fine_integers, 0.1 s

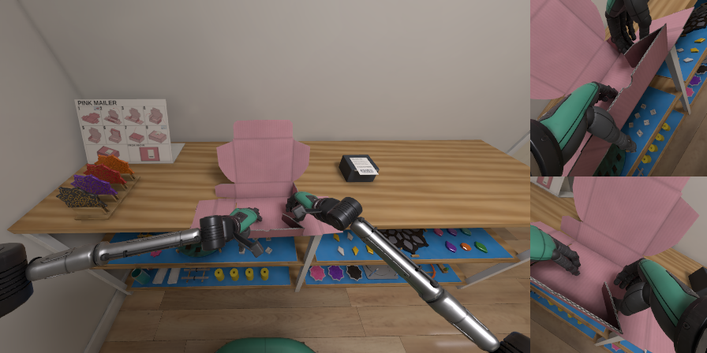R 483 -89 47, 9 31 -95, 98 17 15, 25, tips 14 27 124, 21 68 125, 4 67 125, -12 68 122, -27 70 109. L 437 50 10, 11 -4 -99, -88 45 -11, 96, tips 15 12 123, 21 -106 124, 4 -108 125, -13 -107 122, -28 -104 102. Base. Head 0 37. Camera 121 1 546, 74 0 -67, 0 -100 0
48292,-8903,4699,-18935,-22963,-4517,2528,1415,2729,12438,2100,6770,12514,413,6744,12513,-1248,6825,12180,-2738,7026,10944,43705,4969,957,-16004,26160,-1356,9600,1520,1209,12306,2089,-10598,12407,411,-10797,12537,-1254,-10684,12151,-2792,-10428,10212,0,0,0,8,6486

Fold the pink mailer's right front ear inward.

46959,-7071,3780,-17772,-23212,-2889,2555,1586,2703,12437,2096,6748,12509,415,6759,12519,-1248,6875,12178,-2742,7011,10943,43616,5028,123,-16101,26410,-888,9600,1533,1148,12333,2084,-10591,12442,502,-10691,12632,-1254,-10699,12147,-2789,-10442,10204,-2,2,2,18,6486
